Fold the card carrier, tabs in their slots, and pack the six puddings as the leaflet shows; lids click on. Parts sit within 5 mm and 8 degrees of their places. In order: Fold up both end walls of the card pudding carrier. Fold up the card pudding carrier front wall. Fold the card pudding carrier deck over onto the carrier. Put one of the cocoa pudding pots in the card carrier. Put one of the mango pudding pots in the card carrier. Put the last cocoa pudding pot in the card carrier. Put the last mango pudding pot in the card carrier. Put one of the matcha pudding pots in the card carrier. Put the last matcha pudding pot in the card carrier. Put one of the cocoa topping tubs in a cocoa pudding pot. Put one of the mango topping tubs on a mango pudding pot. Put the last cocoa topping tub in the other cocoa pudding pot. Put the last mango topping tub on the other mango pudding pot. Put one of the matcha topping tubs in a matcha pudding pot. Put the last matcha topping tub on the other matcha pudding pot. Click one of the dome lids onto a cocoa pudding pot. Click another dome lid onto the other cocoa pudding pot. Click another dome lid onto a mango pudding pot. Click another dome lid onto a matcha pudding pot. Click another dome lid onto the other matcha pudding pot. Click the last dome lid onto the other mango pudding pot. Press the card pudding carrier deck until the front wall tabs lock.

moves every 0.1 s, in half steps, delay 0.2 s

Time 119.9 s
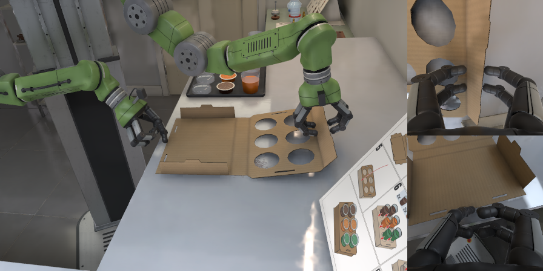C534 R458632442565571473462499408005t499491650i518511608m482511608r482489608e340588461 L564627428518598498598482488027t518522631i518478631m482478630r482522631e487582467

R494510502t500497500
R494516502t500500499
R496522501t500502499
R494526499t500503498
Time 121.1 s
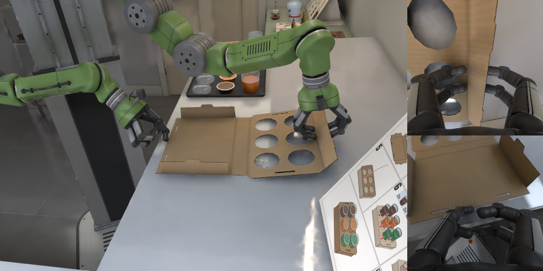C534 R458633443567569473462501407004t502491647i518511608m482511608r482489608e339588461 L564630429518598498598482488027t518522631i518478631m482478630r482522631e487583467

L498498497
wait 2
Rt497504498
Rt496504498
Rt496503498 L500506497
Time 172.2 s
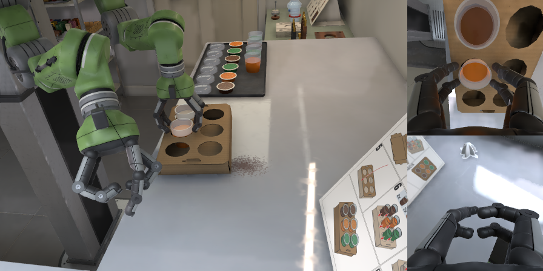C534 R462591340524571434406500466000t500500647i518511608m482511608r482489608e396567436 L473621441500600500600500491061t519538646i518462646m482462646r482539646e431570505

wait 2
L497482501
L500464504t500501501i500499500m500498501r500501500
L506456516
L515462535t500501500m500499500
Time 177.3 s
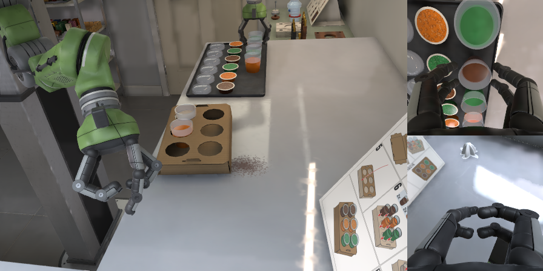C534 R462591340524571433406500466000t500500647i518511608m482511608r482489608e396567436 L542621591500600500599500484061t519539646i518461647m482461646r482539647e472548559

Lt500496499i500507498m500507499r500493498
Lt500491497i500514496m500515496r500485496
Lt500485495i500523492m500525492r500476492
Lt500484495i500523492r500475492
Li500522493
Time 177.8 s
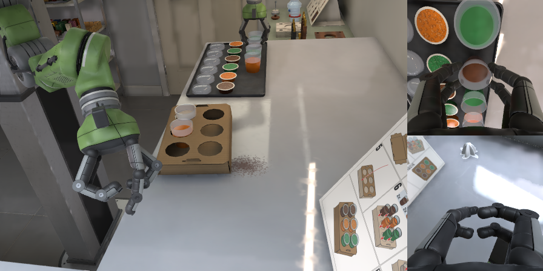C534 R462591340524571433406500466000t500500647i518511608m482511608r482489608e396567436 L542621591500600500599500484043t519529646i518471646m482470646r482530646e472548559

Lt499485496
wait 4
L496496498
hold
hold
hold
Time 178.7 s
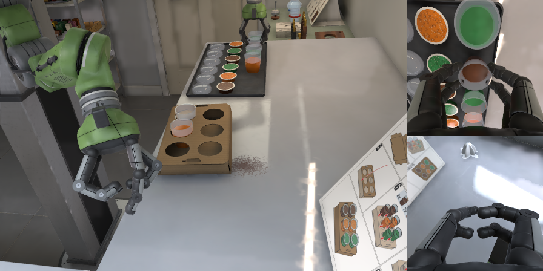C534 R462591340524571433406500466000t500500647i518511608m482511608r482489608e396567436 L542621591500600500599500484042t519529646i518471646m482470646r482530646e471548559

L497480497
L497460497
L498434499500502500500
L497418497
L492418483
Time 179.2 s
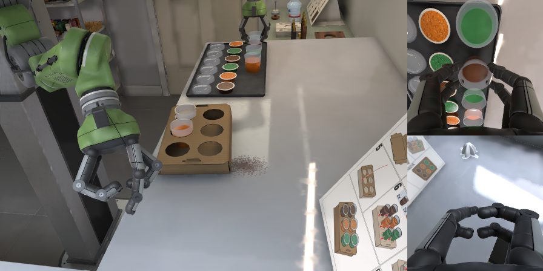C534 R462591340524571433406500466000t500500647i518511608m482511608r482489608e396567436 L542617591500600500599500484042t519529646i518471646m482470646r482530646e471548559

L484430462
L472460428499498502500
L462486397
L456500381499498502500
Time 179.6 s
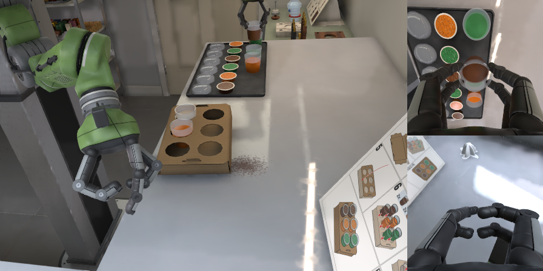C534 R462591340524571433406500466000t500500647i518511608m482511608r482489608e396567436 L540602587501600500599499483042t519529646i518471646m482470646r482530646e469547557

L455500378
L455502378499498502500
L455504378
L456504381499498502500
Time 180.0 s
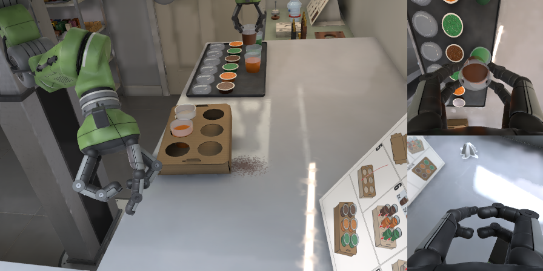C534 R462591340524571433406500466000t500500647i518511608m482511608r482489608e396567436 L533600565501600500599499484042t519529646i518471646m482470646r482530646e459554545

L456504381499498502500
L456502381
L455502378499498502500
L455502378
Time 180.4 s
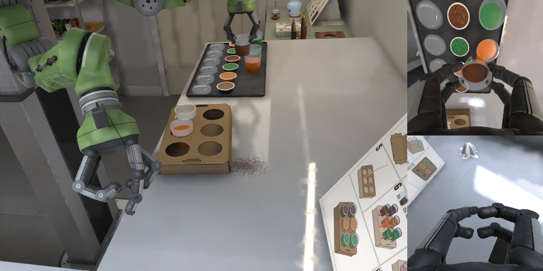C534 R462591340524571433406500466000t500500647i518511608m482511608r482489608e396567436 L524601540501600501599499486042t519529646i518471646m482470646r482530646e449559535

L455504378497498501500
L456504381
L456504381497498501500
L456502381
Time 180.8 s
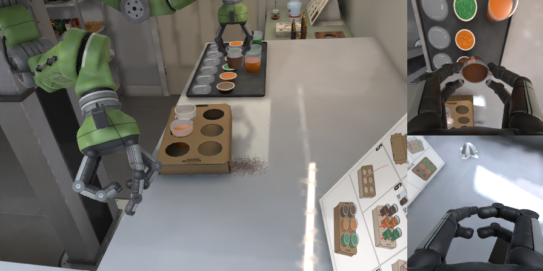C534 R462591340524571433406500466000t500500647i518511608m482511608r482489608e396567436 L515601515501600501599499487042t519529646i518471646m482470646r482530646e442561528

L456502381499498502500
L456502381499498502500
L456502381497498501500
L456502385497498501500
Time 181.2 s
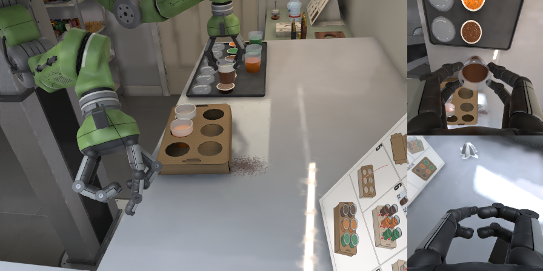C534 R462591340524571433406500466000t500500647i518511608m482511608r482489608e396567436 L506602490501600501599500489042t519529646i518471646m482470646r482530646e439563521

L459500393
L469498420498498499500
L478500448
L488500477
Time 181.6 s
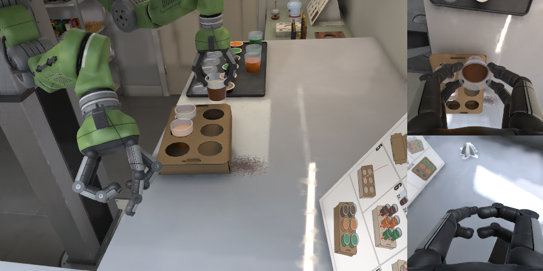C534 R462591340524571433406500466000t500500647i518511608m482511608r482489608e396567436 L498603466500600501600500490042t519529646i518471646m482470646r482530646e440563512

L495498496497500501500
L498498504
hold
hold
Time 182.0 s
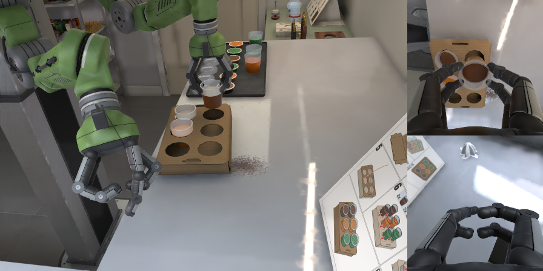C534 R462592339524571434406500466000t500500647i518511608m482511608r482489608e396567436 L495603459500600500600500491042t519529646i518471646m482470646r482530646e440563508

hold
hold
L500500504
hold
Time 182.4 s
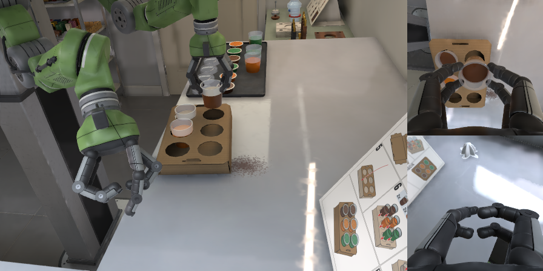C534 R462591340524571434406500466000t500500647i518511608m482511608r482489608e396567436 L495603459500600500600500491042t519529646i518471646m482470646r482530646e440563509

hold
hold
L497514501
L499530502
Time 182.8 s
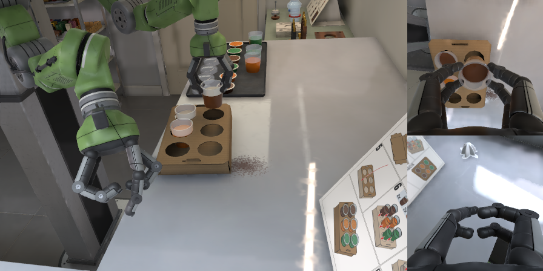C534 R462591340524571434406500466000t500500647i518511608m482511608r482489608e396567436 L496603460500600500600500491042t519529646i518471646m482470646r482530646e440563509

L498548504
L498556504
L498558504
L499550502i500521495
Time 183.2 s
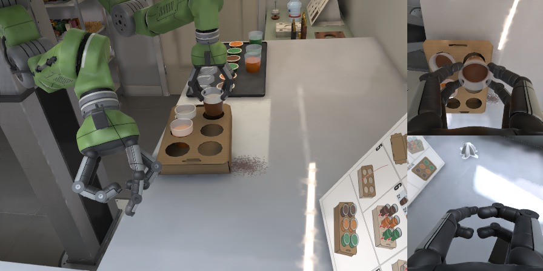C534 R462591340524571434406500466000t500500647i518511608m482511608r482489608e396567436 L496611460500600500600500491042t519529646i518471646m482470646r482530646e440566509

L499534502
L497522503t500489497i500516496m500518495r500482495
Lt500496499i500506499m500506499r500494499
L498502504t500501500i500500499m500499500r500501500
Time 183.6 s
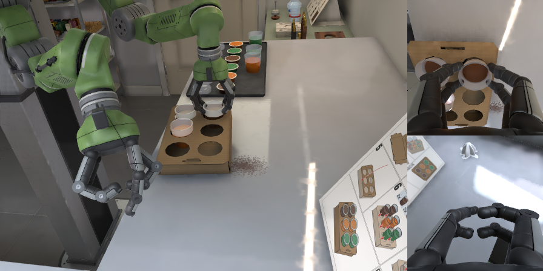C534 R462591340524571434406500466000t500500647i518511608m482511608r482489608e396567436 L496620460500600500600500491042t519529646i518471646m482470646r482530646e439569510

Lt500501500i500499500m500499500r500501500
Lt500502500i500499500m500499500r500502500
Lt500502500i500498500m500498500r500502500
Lt500506500i500494500m500495500r500505500
Lt500507500i500492500m500492500r500507500
Lm500494500r500505500
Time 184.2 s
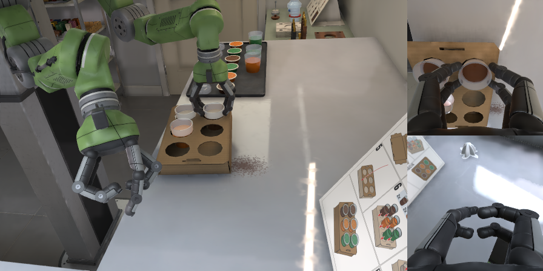C534 R462591340524571434406500466000t500500647i518511608m482511608r482489608e396567436 L496621460500600500600500491047t519531646i518468646m482468646r482533646e438569511

Li500497500m500497500
Lt499501500
Lt499501500
Lt500500501
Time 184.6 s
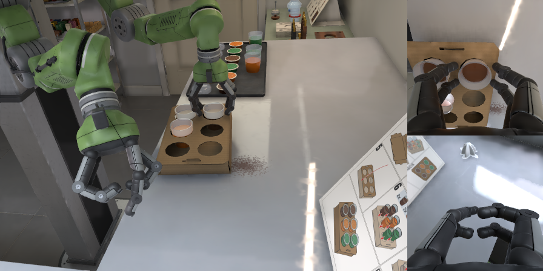C534 R462591340524571434406500466000t500500647i518511608m482511608r482489608e396567436 L496621460500600500600500491061t519539646i518461646m482461646r482538646e438569511

Lt500500501
hold
L499496502
L497482501
L498466504t500501500i500499501m500499501r500502501
L505456518
L514458537i500499500m500499500r500501500
L528472568500502500500
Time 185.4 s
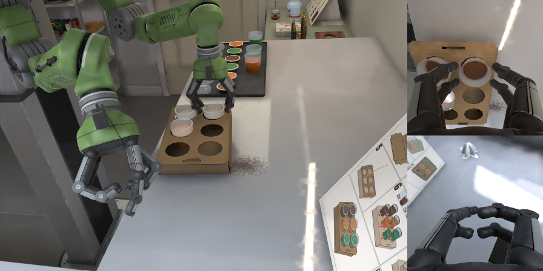C534 R462591340524571434406500466000t500500647i518511608m482511608r482489608e396567436 L496618460500600500600500491062t518539647i518461646m482461646r482539646e439569510

L539488597
L547494614502502501500
L550494617502502501500
L548496616500504500500
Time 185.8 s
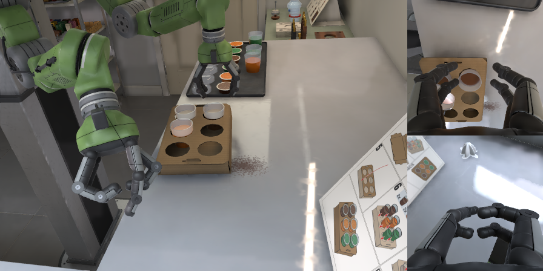C534 R462592339524571434406500466000t500500647i518511608m482511608r482489608e396567436 L501612472500600499599500490063t518539647i518460647m482460646r482540646e439568515

L548496616
L548496616503502499500
L549494615503502499500
L548494616503504499500
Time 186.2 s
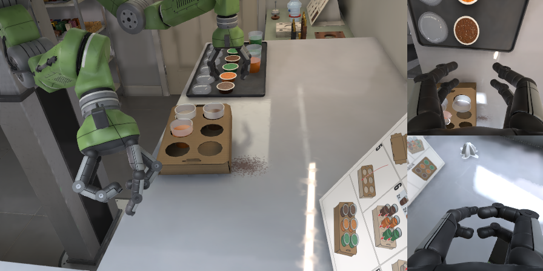C534 R462591340524571434406500466000t500500647i518511608m482511608r482489608e396567436 L510611494500600499599500488063t518539647i518460646m482460646r482540646e441567523

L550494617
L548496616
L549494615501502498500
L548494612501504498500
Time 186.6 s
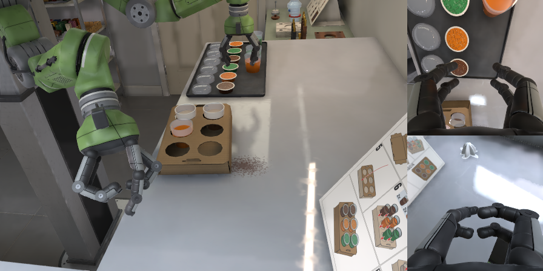C534 R462591340524571434406500466000t500500647i518511608m482511608r482489608e396567436 L522610521500600499599500486063t518540647i518460646m482460646r482540646e447565529

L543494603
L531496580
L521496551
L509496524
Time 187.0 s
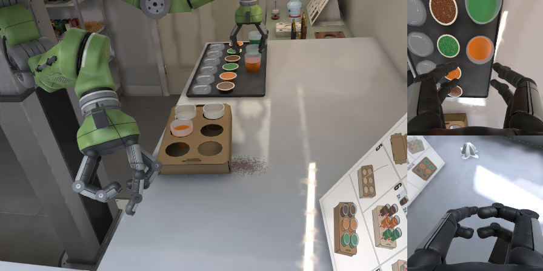C534 R462591340524571434406500466000t500500647i518511608m482511608r482489608e396567436 L532609544500600499599500484063t518540647i518460646m482460646r482540646e456561537

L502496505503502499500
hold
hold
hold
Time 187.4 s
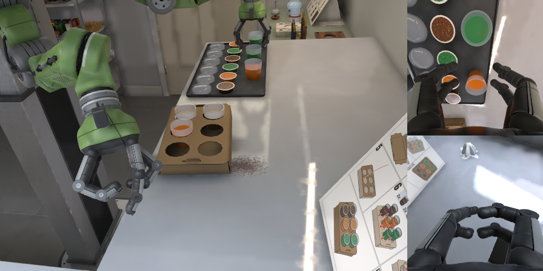C534 R462591340524571433406500466000t500500647i518511608m482511608r482489608e396567436 L535609551500600500599500483063t518540647i518460646m482460646r482540646e459559540

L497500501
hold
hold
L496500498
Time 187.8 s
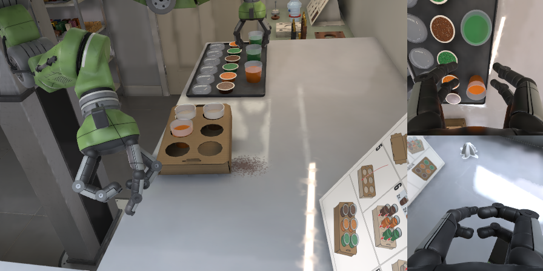C534 R462591340524571433406500466000t500500647i518511608m482511608r482489608e396567436 L535609551500600500599500483063t518540647i518460646m482460646r482540646e459559540

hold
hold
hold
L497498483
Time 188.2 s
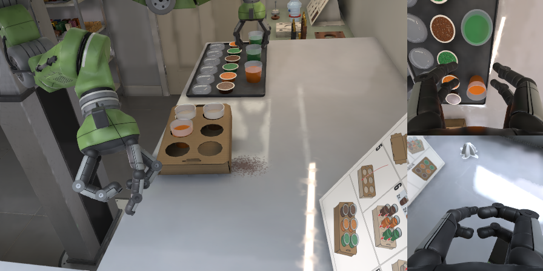C534 R462591340524571433406500466000t500500647i518511608m482511608r482489608e396567436 L534609550500600500599500483063t518540647i518460646m482460646r482540646e459559540

L494498460
L491498428
L488498406
L488498415
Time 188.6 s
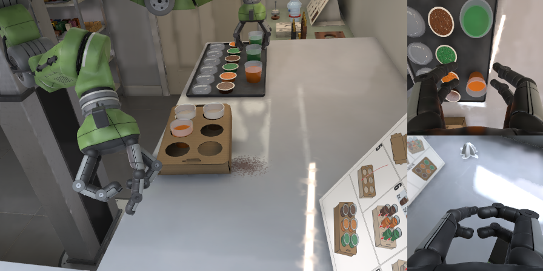C534 R462591340524571433406500466000t500500647i518511608m482511608r482489608e396567436 L534609547500600500599500483063t518540647i518460646m482460646r482540646e458559538

L492498441
L497498472
hold
hold
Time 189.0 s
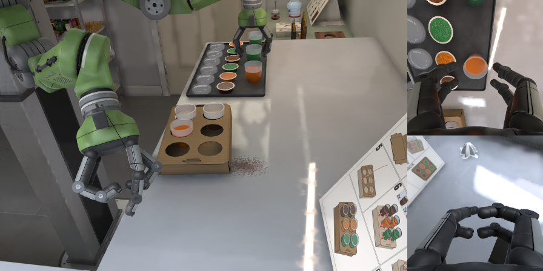C534 R462591340524571434406500466000t500500647i518511608m482511608r482489608e396567436 L532609530500600501599500483063t518540647i518460646m482460646r482540646e456561532

hold
L497498501
hold
L496496498
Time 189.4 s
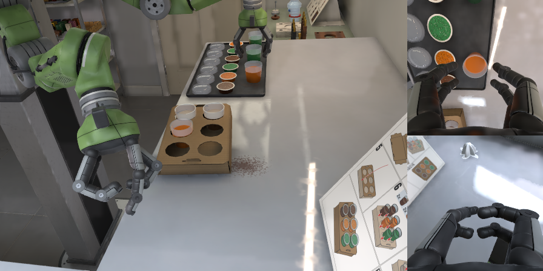C534 R462591340524571433406500466000t500500647i518511608m482511608r482489608e396567436 L533609530500600500599500483063t518540647i518460646m482460646r482540646e457561532

L498496499
hold
hold
hold
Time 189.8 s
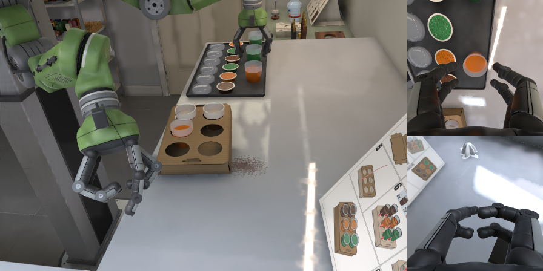C534 R462591340524571433406500466000t500500647i518511608m482511608r482489608e396567436 L532609529500600500599500483063t518540647i518460646m482460646r482540646e457561532

L497512501
L497528501
L498538499
L498538499
L497536501
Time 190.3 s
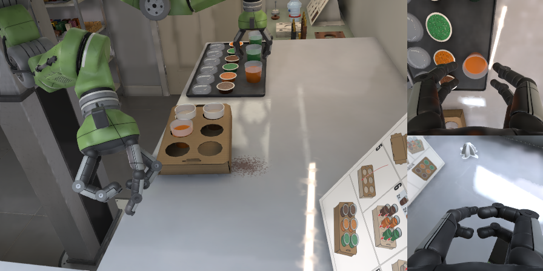C534 R462591340524571433406500466000t500500647i518511608m482511608r482489608e396567436 L532611529500600500599500483063t518540647i518460646m482460646r482540646e456562532

L497530501
L497516501
hold
L497500501
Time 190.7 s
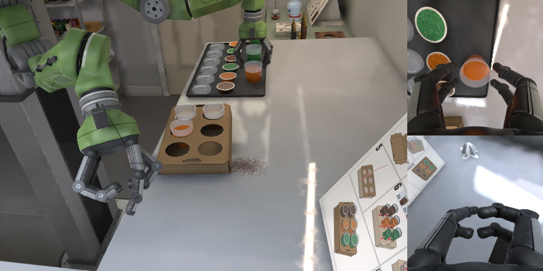C534 R462591340524571433406500466000t500500647i518511608m482511608r482489608e396567436 L532619529500600500599501483063t518540647i518460646m482460646r482540646e456564532

Lt500497500i500503500m500503500r500497500
Lt500492500i500508500m500508500r500492500
Lt500488500i500512500m500512500r500488500
Lt500489500i500512500m500512500r500489500
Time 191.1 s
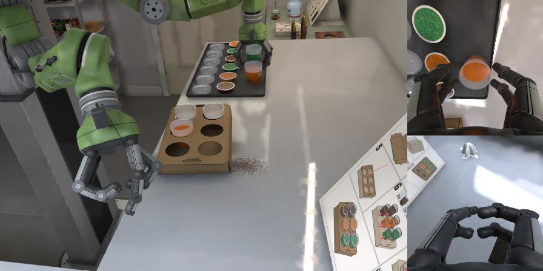C534 R462591340524571433406500466000t500500647i518511608m482511608r482489608e396567436 L532620529500600500599500483061t518538647i518461646m482461646r482539646e455564532

Lt500496499i500506499m500506499r500494499
Lt500491497i500514496m500513496r500486496
Lt500484495i500523493m500523493r500477493
Lt500483495i500523493m500523493r500477493
Lt500484495
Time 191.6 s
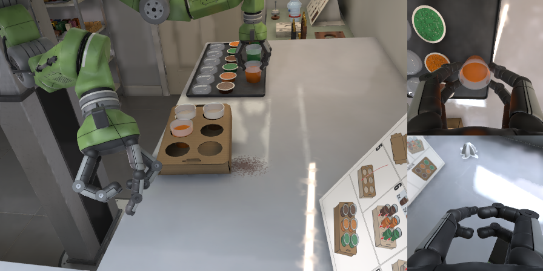C534 R462591340524571433406500466000t500500647i518511608m482511608r482489608e396567436 L532620529500600500599500483044t519530646i518470646m482470646r482530646e455564532

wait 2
L498482499
L498462499
L497436501
L496420498
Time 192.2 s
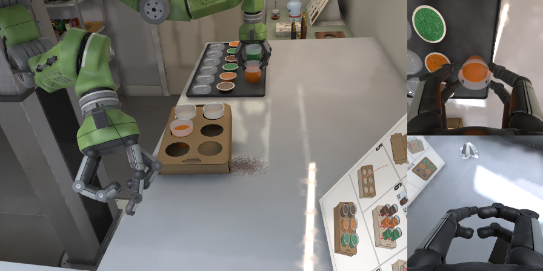C534 R462591340524571433406500466000t500500647i518511608m482511608r482489608e396567436 L532619529500600500599500483043t519529646i518470646m482470646r482529646e455564532

L493418486
L483432466499498502500
L469460433
L458486404499498502500
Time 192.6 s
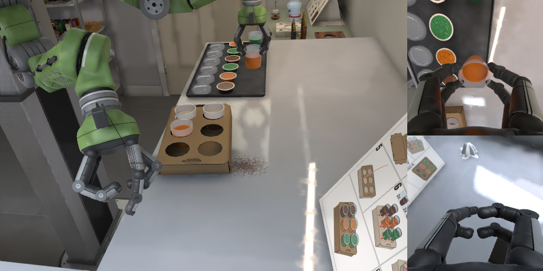C534 R462591340524571433406500466000t500500647i518511608m482511608r482489608e396567436 L532605528501600500599499483043t519529646i518470646m482470646r482529646e456560531

L450502389500498500500
L447502385500498500500
L447502385499496502500
L449502386
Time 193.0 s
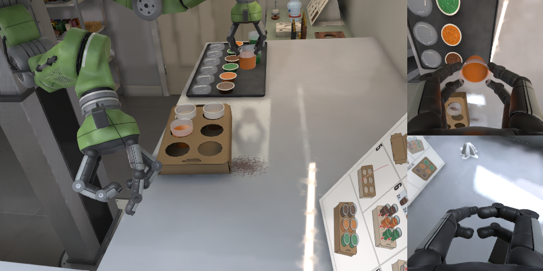C534 R462591340524571433406500466000t500500647i518511608m482511608r482489608e396567436 L525600511501600500599499485043t519529646i518470646m482470646r482529646e452560525

L449504386
L449504386498498499500
L449502386498496499500
L449502386
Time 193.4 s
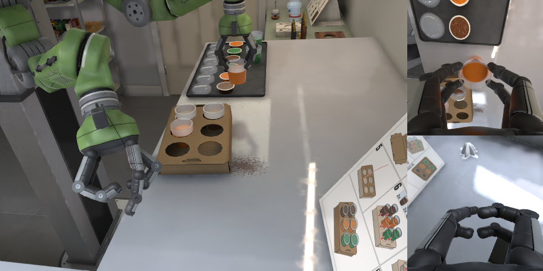C534 R462591340524571433406500466000t500500647i518511608m482511608r482489608e396567436 L514601487500600501599500486043t519529646i518470646m482470646r482529646e447561517

L449502386497498501500
L449502386497498501500
L451502392
L455500400498498499500
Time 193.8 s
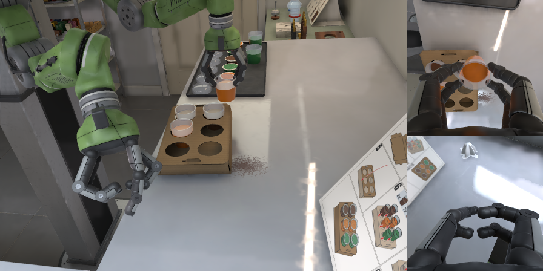C534 R462591340524571433406500466000t500500647i518511608m482511608r482489608e396567436 L504602463500600501599500489043t519529646i518470646m482470646r482529646e445562508

L464500424
L476498452497498501500
L488498479
hold
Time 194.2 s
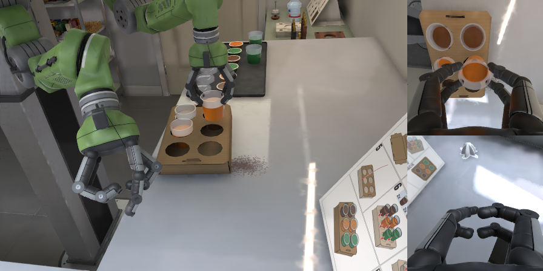C534 R462592339524571434406500466000t500500647i518511608m482511608r482489608e396567436 L495603442501600501599500490043t519529646i518470646m482470646r482529646e445560497

hold
hold
hold
hold
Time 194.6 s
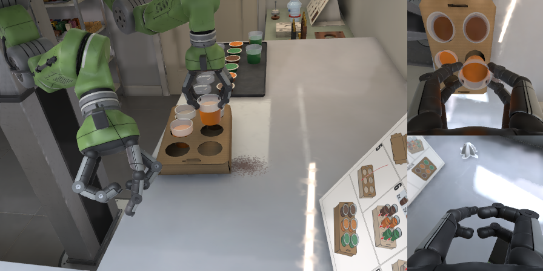C534 R462591340524571434406500466000t500500647i518511608m482511608r482489608e396567436 L494603439500600500600500491043t519529646i518470646m482470646r482529646e445560496

L499498502
L500498504
L500498504
hold
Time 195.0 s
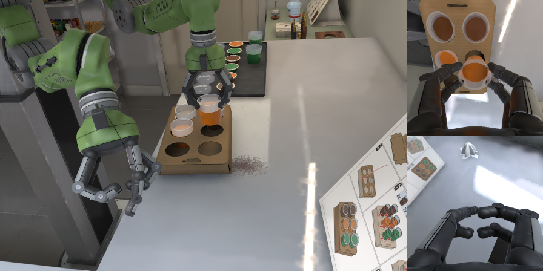C534 R462592339524571434406500466000t500500647i518511608m482511608r482489608e396567436 L494603439500600500600500491043t519529646i518470646m482470646r482529646e445560496

Lt499486496i501523493m501522494r501478493
hold
L499506502
L498520504
L498538504
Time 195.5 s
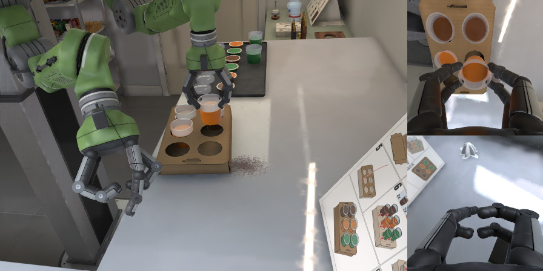C534 R462591340524571434406500466000t500500647i518511608m482511608r482489608e396567436 L494603439500600500600500491043t519529646i518470646m482470646r482529646e445560496

L498552504
L497558503
L497552501i501523493m501522494r501478494
L497540501i501523493m501522494r501478494
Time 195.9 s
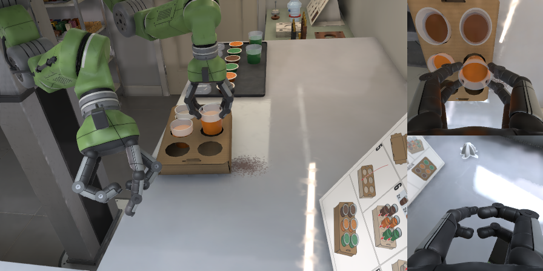C534 R462591340524571434406500466000t500500647i518511608m482511608r482489608e396567436 L494612439500600500600500490043t519529646i518470646m482470646r482529646e444562497

L498526504i501523493m501522494r501478494
L498516504t500493498i501512497m501511497r501489497
Lt500499500i500501500m500501500r500499500
Lt500501500i500499500m500499500r500501500
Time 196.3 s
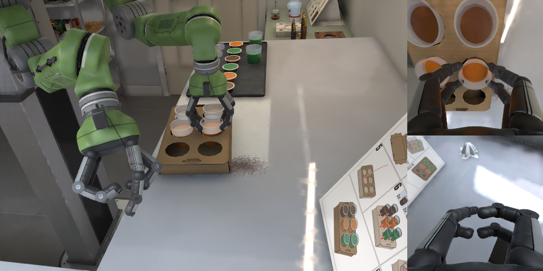C534 R462592339524571434406500466000t500500647i518511608m482511608r482489608e396567436 L494620439500600500600500490043t519529646i518470646m482470646r482529646e444564498

Lt500501500i500498500m500499500r500501500
Lt500502500i500498500m500498500r500502500
Lt500502500i500498500m500498500r500502500
Lt500508500i500493500m500493500r500507500
Li500494500r500507500
Lt500505500r500505500
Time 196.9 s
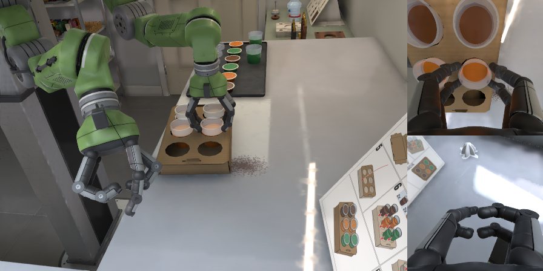C534 R462591340524571434406500466000t500500647i518511608m482511608r482489608e396567436 L494621439500600500600500491049t519533646i518467646m482467646r482533646e444564498

hold
hold
hold
L497482501
L498464504t500501500i500499500r500502500
